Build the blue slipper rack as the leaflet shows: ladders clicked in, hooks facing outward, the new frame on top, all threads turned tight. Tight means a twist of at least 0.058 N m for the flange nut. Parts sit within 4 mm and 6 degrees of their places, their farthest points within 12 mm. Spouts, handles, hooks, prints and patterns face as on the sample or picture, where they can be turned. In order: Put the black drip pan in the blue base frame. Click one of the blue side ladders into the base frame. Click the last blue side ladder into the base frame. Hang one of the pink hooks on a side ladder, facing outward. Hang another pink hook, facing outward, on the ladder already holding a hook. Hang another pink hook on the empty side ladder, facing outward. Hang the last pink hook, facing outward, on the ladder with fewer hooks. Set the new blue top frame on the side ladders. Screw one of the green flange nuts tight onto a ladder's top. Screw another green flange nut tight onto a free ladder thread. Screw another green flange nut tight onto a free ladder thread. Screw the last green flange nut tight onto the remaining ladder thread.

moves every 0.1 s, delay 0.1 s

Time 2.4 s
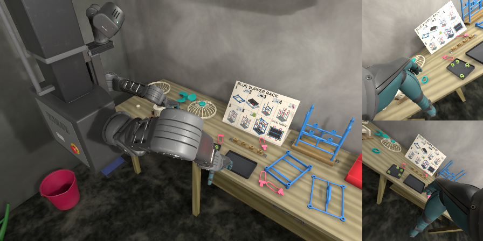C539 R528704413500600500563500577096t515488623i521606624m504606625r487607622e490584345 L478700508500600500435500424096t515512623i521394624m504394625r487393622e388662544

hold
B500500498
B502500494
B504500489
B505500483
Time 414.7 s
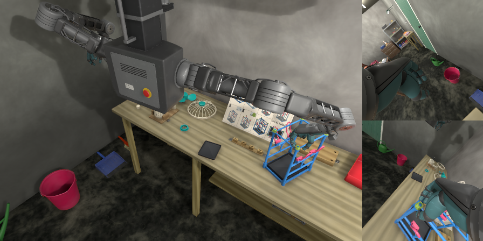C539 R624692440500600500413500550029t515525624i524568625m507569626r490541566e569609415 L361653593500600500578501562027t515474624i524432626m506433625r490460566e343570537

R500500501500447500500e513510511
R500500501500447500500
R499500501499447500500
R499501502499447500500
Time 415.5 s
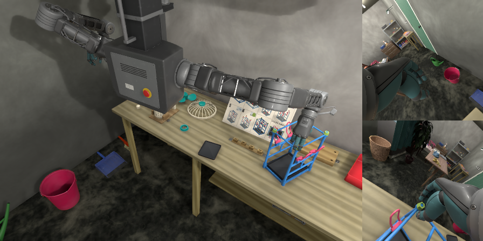C539 R624692440500600501453501412029t515525624i524568625m507569626r490541566e570607416 L361654593500600500578501562027t515474624i524432626m506433625r490460566e343570537

R500500500500448500500
R500500499500448500500
R499500499500448500500e473476486
R499499500500447500500
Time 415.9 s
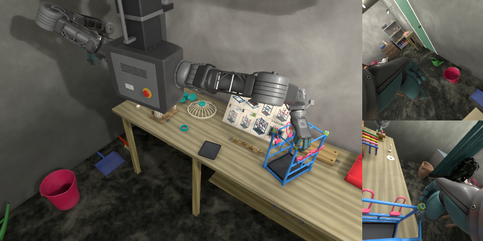C539 R624692440500600500530500405029t515525624i524568625m507569626r490541566e560597410 L361653593500600500578501562027t515474624i524432626m506433625r490460566e343570537

R500500500500447500500
R500500499500448500500e467476490
R499500499501448500500
R499500499501448500500e470484493
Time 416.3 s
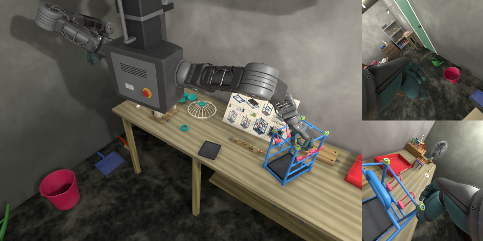C539 R624692440500600500589500455029t515525624i524568625m507569626r490541566e547587406 L361653593500600500578501562027t515474624i524432626m506433625r490460566e343570537

R500499498501456500500
R501499498501467500500
R501499498501481500500
R501500499501493499500
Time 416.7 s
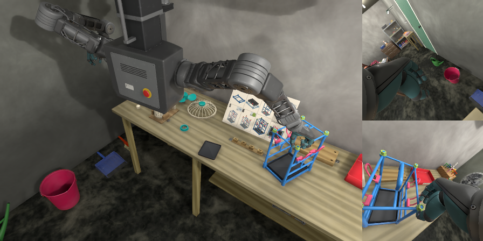C539 R624692440500600500600500505029t515525624i524568625m507569626r490541566e543581407 L361653593500600500578500562027t515474624i524432626m506433625r490460566e343570537

hold
hold
R500500500500501500500t500503500i500497500m500495499
R499500500500502500500t500511500i500490500m500494499
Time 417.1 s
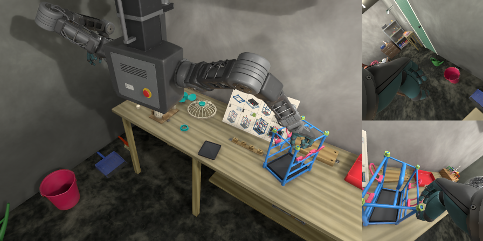C539 R624692440500600500600500505028t515525624i524568625m507568626r490541566e542581406 L361653593500600500578501562027t515474624i524432626m506433625r490460566e343570537

R498501500500502500500i500493500m500494500
R499501500500502500500t500504500i500495500m500495500
R500500500500503500500t500498500i500497500m500495500
R501500500500506500500t501502499i500499499m500499499
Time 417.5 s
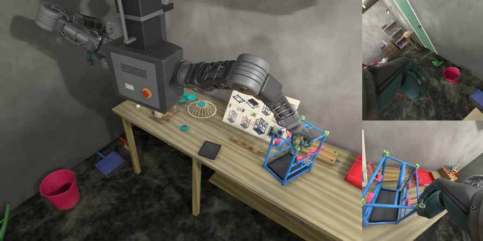C539 R623692440500600500600500502014t515532625i524560625m507562626r490541566e542582405 L361653593500600500578501562027t515474624i524432626m506433625r490460566e343570537

R500500500500513500500t501508498i499497499m499498499r500500498
R500500500500521500500t501506499i500499500m499500499r500500497
R501500501500535500500i500499500m500498499
R501500501500547501500t500505499i500498499m500497499r500500497
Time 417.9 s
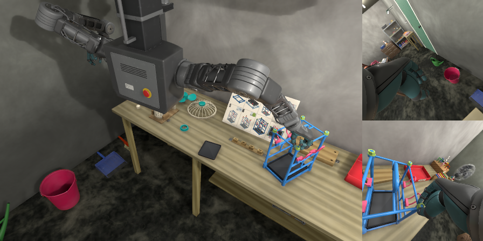C539 R623692440500600501595500469012t515534624i524559625m506562625r490541563e544587404 L361653593500600500578501562027t515474624i524432626m506433625r490460566e343570537

R501500501500553500500t500506498i499497499r500500497e529523504
R501500501499554500500t500507498i499497499m500496498
R500500501499554500500t501508498i499497499m500495498r500500497
R501500501499554501500i499496499e533528512
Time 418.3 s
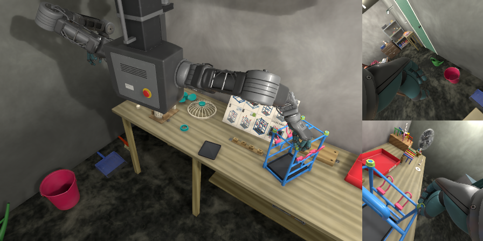C539 R623692440501600501544500410010t515535624i523558625m506562625r490541560e557596408 L361653593500600500578501562027t515474624i524432626m506433625r490460566e343570537

R501500500500554501500t501509497r500501497
R501500500500554500500t501510497i500495499m500494498
R501500500499554500500r500501498
R501500501499554500500i499495498r500501499
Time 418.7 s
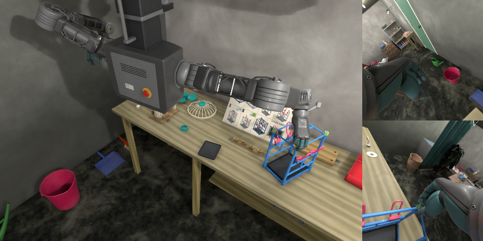C539 R623692440500600500465500406010t515535624i524558625m507562625r490542557e568607414 L361653593500600500578501562027t515474624i524432626m506433625r490460566e343570537

R501500501500554500500
R501500500500554500500e509514507
R501500499500553500500
R501500500500553500500
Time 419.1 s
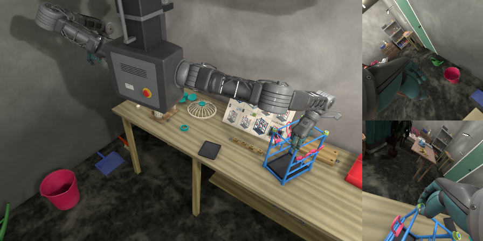C539 R624692440500600500408500460010t514535624i523558625m507562625r490542556e572612418 L361653593500600500578501562027t515474624i524432626m506433625r490460566e343570537

R500500500500553500500
R500500500500554499500
R500500499500554499500e486494487
R500500499500553500500
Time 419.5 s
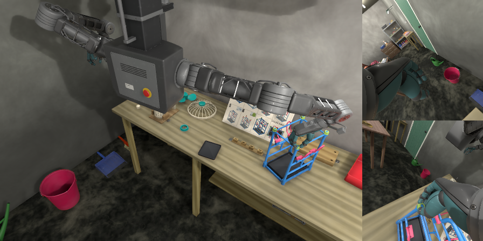C539 R624692440500600500408500539010t514535624i523558625m507562625r490542556e570611415 L361653593500600500578500562027t515474624i524432626m506433625r490460566e343570537

R500500499500553500500
R500500499500554500500e470489478
R499501499501554499500
R498501500501553499500
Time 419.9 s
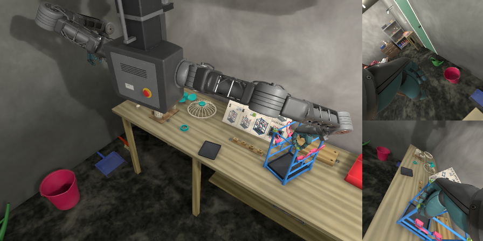C539 R624692440500600500465500594010t514535624i523557625m507562625r490542556e558606406 L361654593500600500578500562027t515474624i524432626m506433625r490460566e343570537

R499500500500553500500
R499500500500553500500
R499500500500553499500e470471495
R498500500500553499500
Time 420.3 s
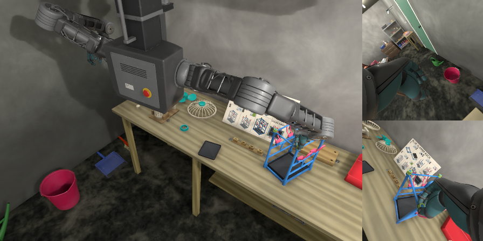C539 R624692440499600500543500590010t514535624i523557625m507562625r490542556e545595401 L361654593500600500578501562027t515474624i524432626m506433625r490460566e343570537

R498500500500549499500
R499500500500542499500
R499500500500525499500
R499500500
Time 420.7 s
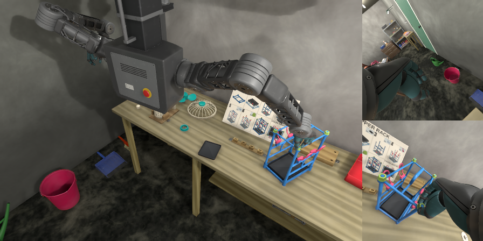C539 R624693440500600500586500550010t514535624i523557625m507562625r490542556e544580408 L361653593500600500578501562027t515474624i524432626m506433625r490460566e343570537

hold
hold
R500500501500507501500t502511496m499493497r500501499
R500500501500517501500t502512496i499494498m499492497
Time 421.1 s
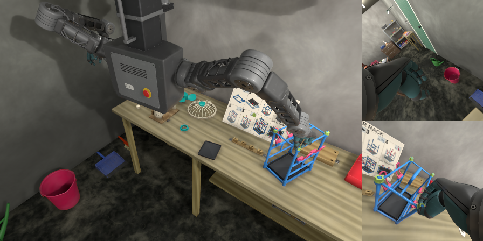C539 R623693440500600500589500546009t514535624i523557625m507562625r490543556e545579409 L361653593500600500578501562027t515474624i524432626m506433625r490460566e343570537

R500499501500529500500
R500499500500539499500
R500499500499543500500m500493497e535471555
R501499499499543500500
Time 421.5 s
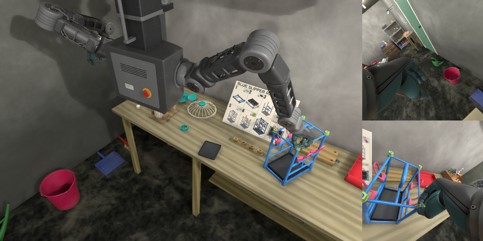C539 R623693440500600501600500495009t515535624i523557625m506561625r490543555e555567427 L361653593499600500578501562027t515474624i524432626m506433625r490460566e343570537

R501499499499541500500e526488545
R499500499500538500500e516497526
R499499500500530500500e508502510
R500499500500521500500e504504500
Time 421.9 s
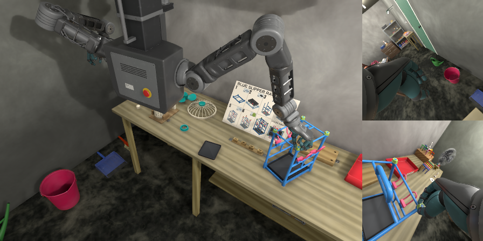C539 R623693440500600500583500444009t514535624i523557625m506562625r490543555e563565439 L361653593500600500578501562027t515474624i524432626m506433625r490460566e343570537

R500499500500511500500
hold
hold
hold
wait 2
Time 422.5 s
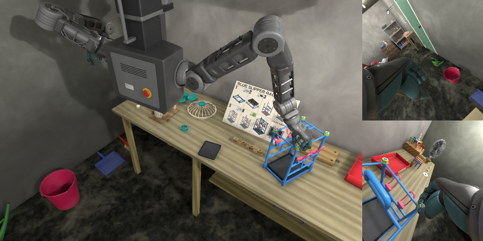C539 R623693440500600500577500436009t513535624i523556624m507562625r490543555e563566439 L361653593500600500578501562027t515474624i524432626m506433625r490460566e343570537

hold
R500498499
hold
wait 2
R501499500500508500500
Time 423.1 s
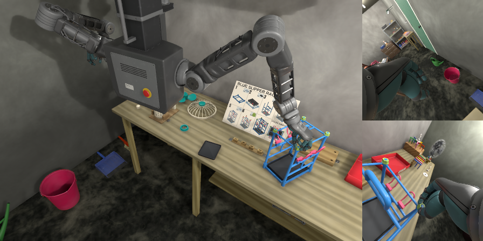C539 R623692440500600500577500436009t513535624i523556624m507562625r490543555e563566439 L361653593500600500578501562027t515474624i524432626m506433625r490460566e343570537

R501499500500516500500t504512496
R500500501500517500500
R500500501500515500500
R500500500500516500500
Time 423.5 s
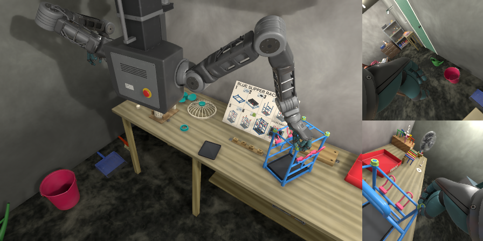C539 R623693440500600500560500420009t513535624i523556624m507562625r490543555e566567441 L361653593500600500578501562027t515474624i524432626m506433625r490460566e343570537

R500500500500517500500t506513497i499497499m499491497
R500499500500511500500
hold
R501499500
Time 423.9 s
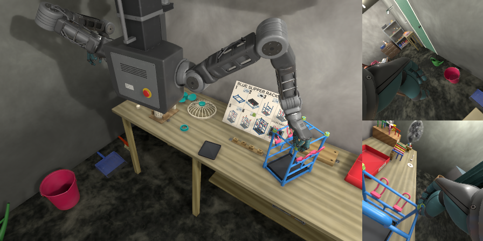C539 R623693440500600500547500412009t512535624i523556624m506563626r490543555e567569441 L361653593500600500578501562027t515474624i524432626m506433625r490460566e343570537

Rt508513496m500490496
hold
hold
R501500501500509500500t507514495i499496498m499490495
R501500501500515500500
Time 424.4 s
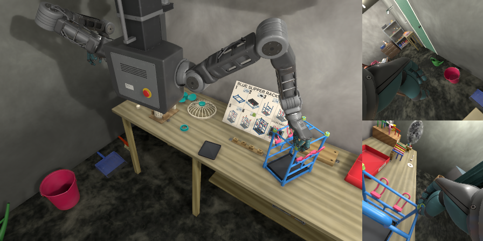C539 R623693441500600500543500410009t513535624i523556624m507563626r490543555e568569441 L361653593500600500578501562027t515474624i524432626m506433625r490460566e343570537

R500500501500506501500m499489495
R500500500500492500500t508515495m499490496
R500499499500479500500e494491504
R501498499500473500500
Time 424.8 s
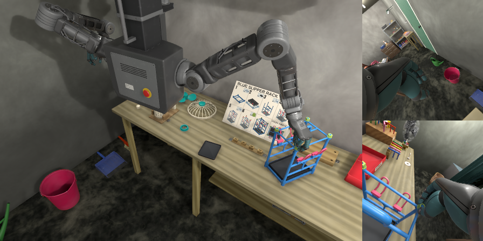C539 R624693441500600500550500414009t515535624i523556624m506562625r490543555e567568441 L361653593500600500578501562027t515474624i524432626m506433625r490460566e343570537

R500499499500481500500t504514495
R499500500500493500500
hold
R500499500
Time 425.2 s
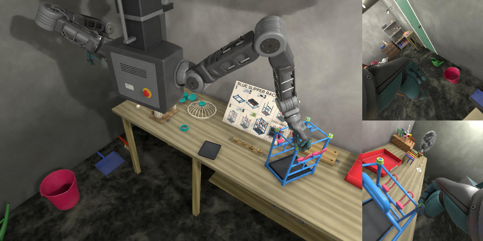C539 R623693441500600500565500424009t517535624i523557624m506561625r490543555e565567441 L361653593500600500578501562027t515474624i524432626m506433625r490460566e343570537

R500499500500500500500t500510497m500494498
R500499500500498500500t500503499i500498499m500498499
R500499500500496500500t500499500i500501500m500501500
R500498500500491500500t500497500i500503500m500503500
R500497500500487500500t500496500i500505500m500505500
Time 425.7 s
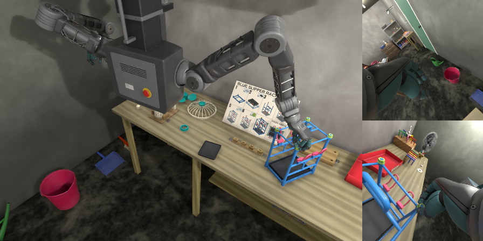C539 R623693441500600500568500427011t517534624i523558624m506562625r490543555e564566440 L361653593500600500578501562027t515474624i524432626m506433625r490460566e343570537

R500498500500491500500t499493500i500507501m500506500r500498504
R500500500i500506501m500503500r500497506
Rt499496500m500501500r500498508
Ri501502500
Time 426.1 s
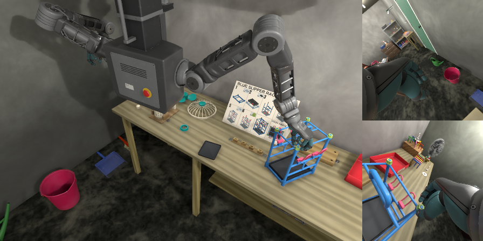C539 R623692441500600500576500434024t516527624i523566625m506567625r490541560e563566439 L361653593500600500578501562027t515474624i524432626m506433625r490460566e343570537

Rr500500504
Rt499500500
Rr500500502
R500501500
hold
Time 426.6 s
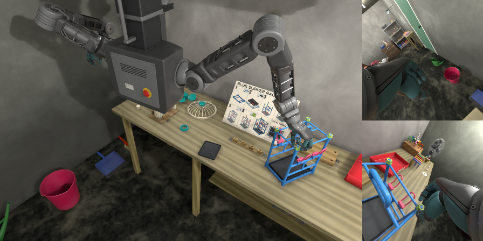C539 R623692441500600500575500434026t515526624i524567625m506567625r490541566e563566439 L361653593500600500578501562027t515474624i524432626m506433625r490460566e343570537

hold
hold
R501499500500488500500
R501498500500475500500
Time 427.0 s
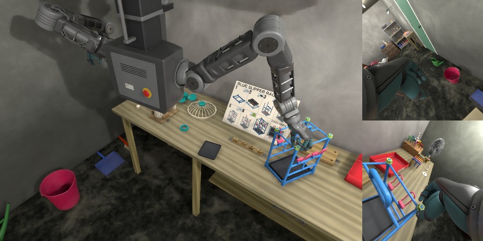C539 R624692441500600500580500440026t515526624i524567625m506567625r490541566e563566438 L361653593500600500578500562027t515474624i524432626m506433625r490460566e343570537

R500498500500465500500
R500499500501459500500
R499500500501457500500
R499500500500456500500
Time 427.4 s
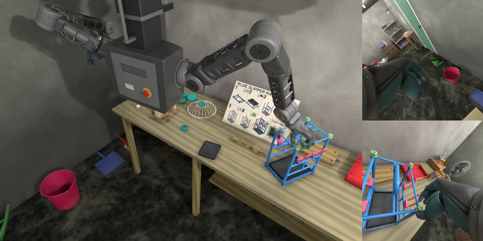C539 R624691440500600500600500493026t515526624i524567625m506567625r490541566e554568424 L361653593500600500578500562027t515474624i524432626m506433625r490460566e343570537

R500499501500455500500
R500499500500455500500
R500499499500456500500
R500499500500456501500
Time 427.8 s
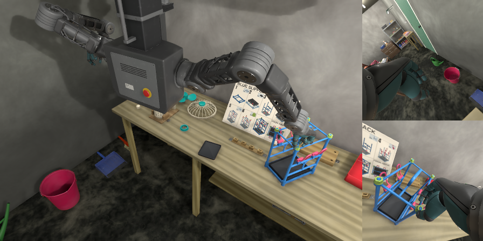C539 R624691440500600500582500557026t515526624i524567625m506567625r490541566e544579408 L361653593500600500578500562027t515474624i524432626m506433625r490460566e343570537

R501499501500456501500e500534482
R501498501501457500500
R500499500501463501500
R500498500500471501500
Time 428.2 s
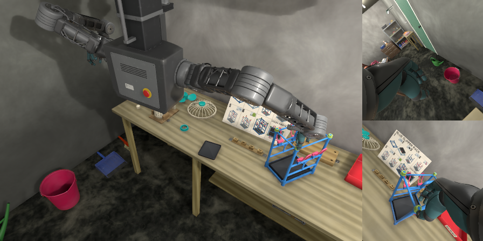C539 R624690440500600500533500594026t515526624i524567625m506567625r490541566e547592403 L361653593500600500578501562027t515474624i524432626m506433625r490460566e343570537

R500495501500483500500
R499491501500494500500
R498484501500497501500
R498478501500494500500
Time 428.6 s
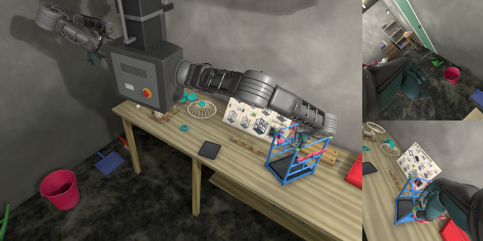C539 R623686440500600500517500599026t515526624i524567625m506567625r490541566e548592404 L361653593500600500578501562027t515474624i524432626m506433625r490460566e343570537

R493474502500490500500
R487472504500487500500
R484471505500485501500e489492498
R484471505500485501500
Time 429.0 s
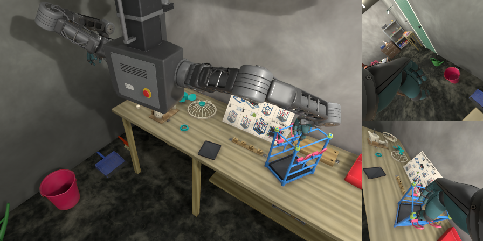C539 R619674442500600500498500600026t515526624i524567625m506567625r490541566e544588403 L361653593500600500578501562027t515474624i524432626m506433625r490460566e343570537

R485473505500486500500
R486476505501489500500
R490482503501493501500
R493489502500496501500
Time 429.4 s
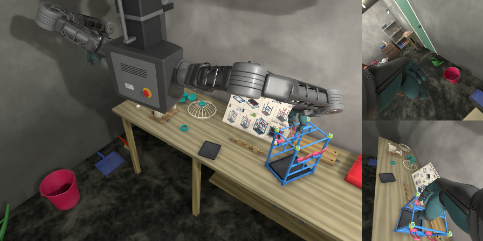C539 R613664443500600500482500598026t515526624i524567625m506567625r490541566e540585403 L361653593500600500578501562027t515474624i524432626m506433625r490460566e343570537

R497494501500498500500
hold
hold
hold
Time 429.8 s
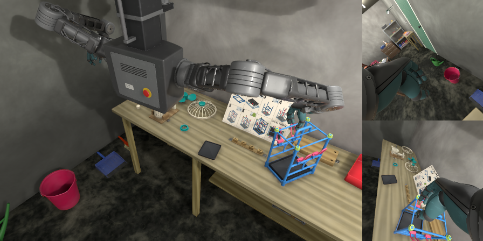C539 R612662443500600500480500598026t515526624i524567625m506567625r490541566e539584403 L361653593500600500578501562027t515474624i524432626m506433625r490460566e343570537

hold
hold
hold
hold
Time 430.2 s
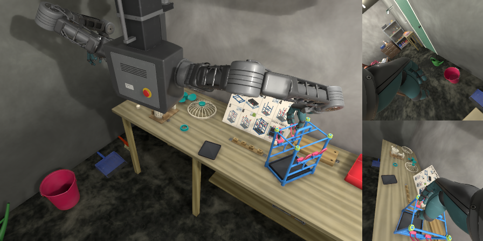C539 R612662443500600500480500598026t515526624i524567625m506567625r490541566e539584403 L361653593500600500578501562027t515474624i524432626m506433625r490460566e343570537

hold
hold
hold
hold
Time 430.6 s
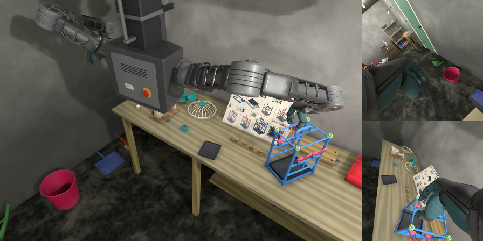C539 R612662443500600500480500598026t515526624i524567625m506567625r490541566e539584403 L361653593500600500578501562027t515474624i524432626m506433625r490460566e343570537

done
